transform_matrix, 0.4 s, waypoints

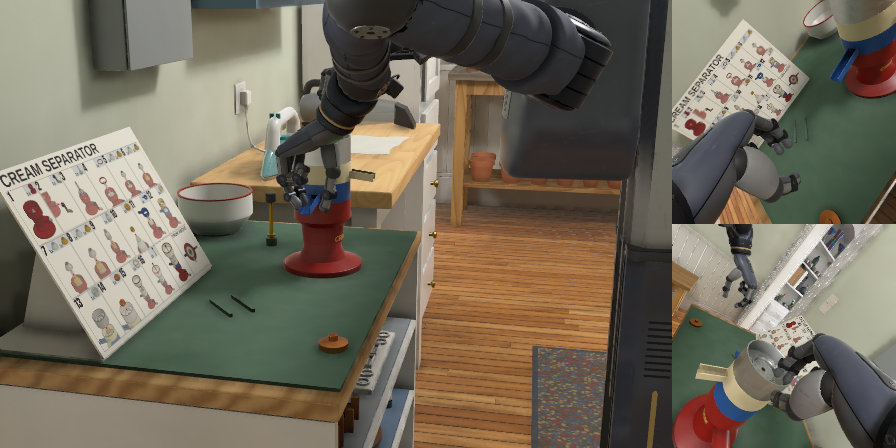R 443 -230 277, 20 38 -90, 37 82 43, 15, tips 15 32 124, 24 62 126, 6 61 125, -10 40 66, -22 39 60. L 419 131 209, 0 0 -100, -90 43 1, 31, tips 16 -23 124, 24 -70 125, 6 -69 125, -10 -41 66, -21 -40 59. Base. Camera 156 1319 517, 18 -95 -27, -98 -19 0
right matrix: -0.905 0.374 0.202 0.443 0.425 0.821 0.382 -0.230 -0.023 0.432 -0.902 0.277; gripper: 0.015; thumb: 0.015 0.032 0.124; index: 0.024 0.062 0.126; middle: 0.006 0.061 0.125; ring: -0.010 0.040 0.066; little: -0.022 0.039 0.060
left matrix: -0.434 -0.901 -0.004 0.419 -0.901 0.434 0.004 0.131 -0.002 0.005 -1.000 0.209; gripper: 0.031; thumb: 0.016 -0.023 0.124; index: 0.024 -0.070 0.125; middle: 0.006 -0.069 0.125; ring: -0.010 -0.041 0.066; little: -0.021 -0.040 0.059
base: 0.000 0.000 0.000

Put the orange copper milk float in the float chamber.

right matrix: -0.777 0.607 0.168 0.437 0.630 0.739 0.240 -0.291 0.022 0.292 -0.956 0.271; index: 0.024 0.062 0.125; middle: 0.006 0.062 0.125; little: -0.021 0.039 0.060
left matrix: -0.395 -0.919 -0.003 0.388 -0.919 0.395 0.004 0.180 -0.002 0.004 -1.000 0.123; gripper: 0.025; thumb: 0.015 -0.029 0.124; index: 0.023 -0.066 0.125; middle: 0.006 -0.066 0.125
